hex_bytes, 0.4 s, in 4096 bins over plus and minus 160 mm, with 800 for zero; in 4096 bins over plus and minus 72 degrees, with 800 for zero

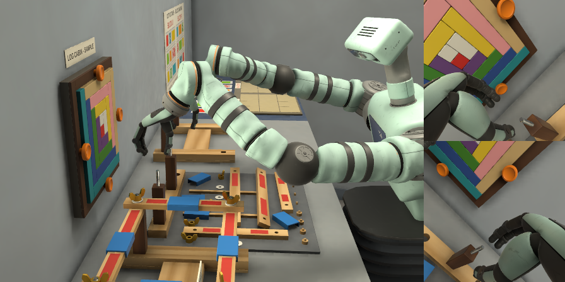R -80 401 1266, -1 100 0, -100 -1 8, 40, tips 13 13 104, 17 65 105, 3 65 106. L -134 401 1072, 0 100 1, 100 0 -9, 39, tips 12 -13 105, 18 -65 105, 4 -65 105. Base. Camera 625, 0 33 94, 100 0 0

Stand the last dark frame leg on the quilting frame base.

7D68EF90580180080E7AA8008008008008198007FF81180083580A92E7FF7FF7F27BC8008008007FB7DD8007F37E6801800800800
